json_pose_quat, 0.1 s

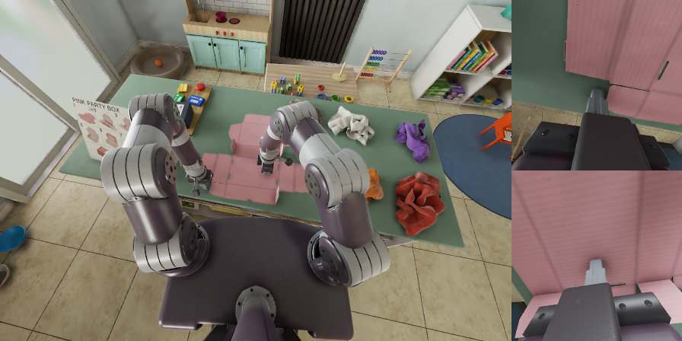R 441 -26 15, 0 0 -100, 100 -6 0, 0. L 355 249 15, 1 0 -100, -8 -100 0, 0. Base. Head 3 62. Camera 3 4 843, 47 2 -88, 5 -100 0
{"right": {"position": [0.441, -0.026, 0.015], "rotation": [0.001, -0.727, -0.686, -0.002], "gripper": 0.000}, "left": {"position": [0.355, 0.249, 0.015], "rotation": [0.002, 0.999, -0.041, 0.003], "gripper": 0.000}, "base": [0.000, 0.000, 0.000], "head": [0.051, 1.081]}

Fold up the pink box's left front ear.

{"right": {"position": [0.441, -0.025, 0.004], "rotation": [0.004, -0.727, -0.687, -0.004]}, "left": {"position": [0.354, 0.242, 0.010], "rotation": [0.003, 0.999, -0.041, 0.003]}}
